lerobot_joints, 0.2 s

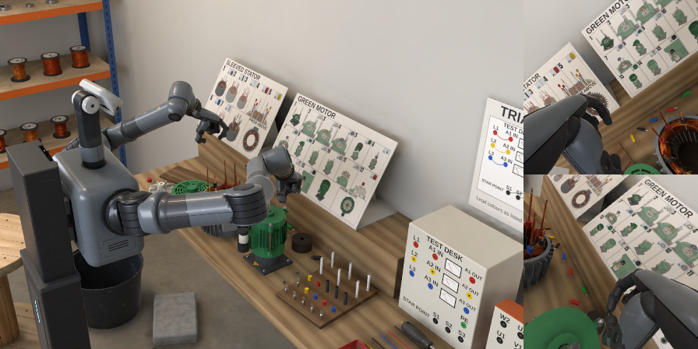R joints 91 69 -89 112 78 -45 37, 619 -104 211, -1 -1 -100, 84 54 -1, 0, tips 17 35 107, 25 55 109, 6 45 63, -14 43 56. L joints 34 62 -12 128 53 -100 52, 546 260 289, -1 0 -100, -99 -11 1, 28, tips 17 -16 108, 27 -78 109, 6 -44 75, -13 -40 66. Torso joints 610. Base. Camera -403 -1595 1292, 46 74 -48, 85 -53 0
{"right_j1.pos": 91.2, "right_j2.pos": 69.4, "right_j3.pos": -89.3, "right_j4.pos": 111.8, "right_j5.pos": 78.4, "right_j6.pos": -45.1, "right_j7.pos": 37.3, "right_grip.pos": 0, "right_thumb_x.pos": 17.0, "right_thumb_y.pos": 34.9, "right_thumb_z.pos": 107.2, "right_index_x.pos": 24.7, "right_index_y.pos": 55.1, "right_index_z.pos": 108.9, "right_middle_x.pos": 5.6, "right_middle_y.pos": 44.8, "right_middle_z.pos": 63.1, "right_ring_x.pos": -13.6, "right_ring_y.pos": 42.8, "right_ring_z.pos": 56.4, "left_j1.pos": 34.4, "left_j2.pos": 61.6, "left_j3.pos": -12.3, "left_j4.pos": 127.7, "left_j5.pos": 52.9, "left_j6.pos": -100.4, "left_j7.pos": 52.0, "left_grip.pos": 30, "left_thumb_x.pos": 16.9, "left_thumb_y.pos": -15.7, "left_thumb_z.pos": 107.7, "left_index_x.pos": 26.8, "left_index_y.pos": -77.5, "left_index_z.pos": 109.4, "left_middle_x.pos": 5.6, "left_middle_y.pos": -43.7, "left_middle_z.pos": 74.6, "left_ring_x.pos": -13.1, "left_ring_y.pos": -40.5, "left_ring_z.pos": 66.3, "t1.pos": 609.7, "forward.pos": 0.0, "left.pos": 0.0, "turn_left.pos": 0.0}

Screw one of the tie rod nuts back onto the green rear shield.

{"right_j1.pos": 90.5, "right_j2.pos": 69.4, "right_j3.pos": -89.6, "right_j4.pos": 112.0, "right_j5.pos": 76.9, "right_j6.pos": -44.4, "right_j7.pos": 38.1, "right_grip.pos": 0, "right_thumb_x.pos": 18.8, "right_thumb_y.pos": 41.8, "right_thumb_z.pos": 104.0, "right_index_x.pos": 24.7, "right_index_y.pos": 48.2, "right_index_z.pos": 104.7, "right_middle_x.pos": 5.6, "right_middle_y.pos": 44.8, "right_middle_z.pos": 63.0, "right_ring_x.pos": -13.4, "right_ring_y.pos": 42.8, "right_ring_z.pos": 56.4, "left_j1.pos": 34.3, "left_j2.pos": 61.6, "left_j3.pos": -12.2, "left_j4.pos": 127.6, "left_j5.pos": 52.9, "left_j6.pos": -100.3, "left_j7.pos": 51.9, "left_grip.pos": 30, "left_thumb_x.pos": 17.0, "left_thumb_y.pos": -15.7, "left_thumb_z.pos": 107.7, "left_index_x.pos": 26.9, "left_index_y.pos": -77.9, "left_index_z.pos": 109.3, "left_middle_x.pos": 5.6, "left_middle_y.pos": -43.9, "left_middle_z.pos": 74.4, "left_ring_x.pos": -13.3, "left_ring_y.pos": -40.6, "left_ring_z.pos": 66.0, "t1.pos": 609.8, "forward.pos": 0.0, "left.pos": 0.0, "turn_left.pos": 0.0}
